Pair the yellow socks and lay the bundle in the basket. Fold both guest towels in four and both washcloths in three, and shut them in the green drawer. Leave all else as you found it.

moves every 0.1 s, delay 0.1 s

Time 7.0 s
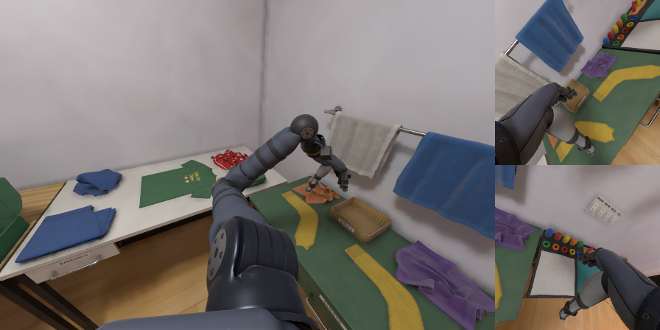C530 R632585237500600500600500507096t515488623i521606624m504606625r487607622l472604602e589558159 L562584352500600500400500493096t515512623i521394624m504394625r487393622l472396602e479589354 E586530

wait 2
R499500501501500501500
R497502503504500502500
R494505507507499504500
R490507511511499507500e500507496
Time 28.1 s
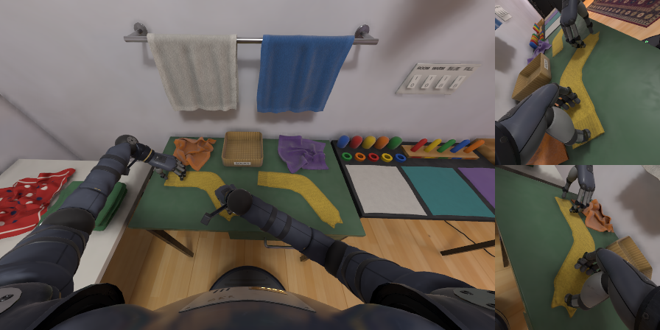C552 R475657316500600500445500584055t515512625i521582626m504583625r488583622l472585610e560626264 L413657349500600500400500499056t515489625i521418625m504417625r488417622l472415610e391599275 E500552

R500507500 L500506500
L500503500
hold
hold
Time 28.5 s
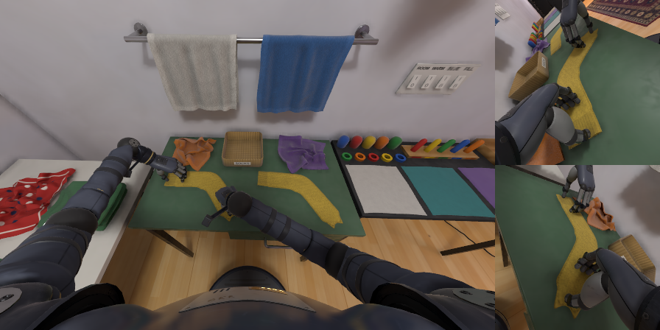C552 R475659316500600500445500584055t515512625i521582626m504583625r488583622l472585610e560627263 L413659349500600500400500499056t515489625i521418625m504417625r488417622l472415610e392600276 E500552

R500502500m500499500 L500501500
R500503500i500501500 L500503500
hold
hold
hold
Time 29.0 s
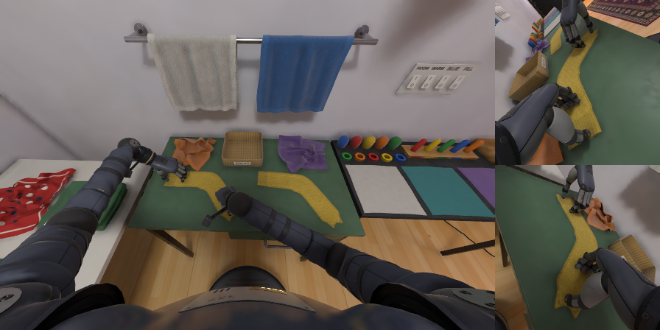C552 R475659317500600501445499584055t515512625i521582626m504582625r488583622l472585610e560627263 L413659349500600500400500499056t515489625i521418625m504418625r488417622l472415610e393600276 E500552

Rt500504500i500495500m500495500r500495500l500496500 Lt500495500i500505500m500505500r500505500l500504500
hold
Rt500505500i500495500m500495500r500495500 Li500505500r500505500
Rt500504500i500495500m500495500r500495500l500497500 Lt500496500i500505500m500505500r500505500l500503500
Rt500504500i500494500m500495500r500495500l500497500 Lt500496500i500505500m500505500r500505500l500503500
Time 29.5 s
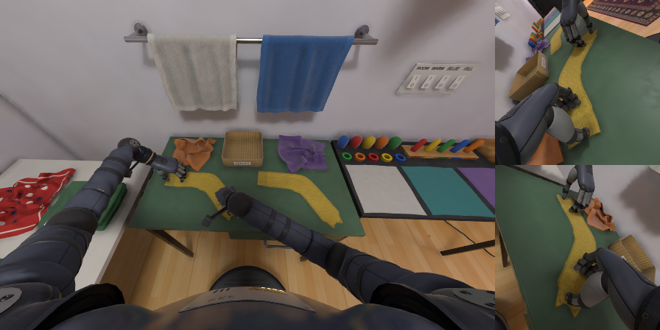C552 R474659317500600501445499584048t515515625i521578626m504578625r488578622l472581610e560627263 L413659349500600500400500499049t515486625i521422625m504422625r488422622l473419610e393600276 E500552

Rt500504500i500494500m500495500r500495500l500497500 Lt500496500i500505500r500505500l500503500
Rt500505500i500494500m500495500r500495500l500497500 Lt500495500i500505500m500505500r500505500l500503500
Rt500505500i500494500m500495500r500495500l500497500 Lt500495500i500505500m500505500r500505500l500503500
Rt500505500i500494500m500495500r500495500l500496500 Lt500495500i500505500m500505500r500505500l500504500
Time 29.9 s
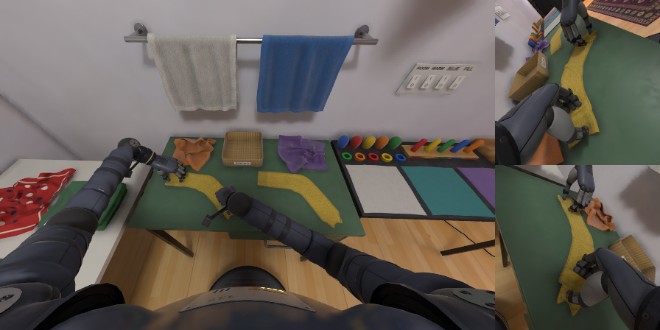C552 R474659317500600500445499584037t515520625i521572626m504573625r488571622l472577610e560627263 L413659349500600500400500499040t515482625i521427625m504427625r488429622l472423610e393600276 E500552

Rt500505500i500493500m500495500r500495500l500496500 Lt500494500i500505500m500505500r500505500l500504500
R501503500t500506500i500493500m500495500r500495500l500496500 Lt500494500i500506500m500505500r500505500l500504500
Rt500506500i500492500m500495500r500495500l500496500 Lt500494500i500506500m500505500r500505500l500504500
Rt500506500i500491499m500495500r500495500l500495500 Lt501494500i500506500m500505500r500505500l500505500
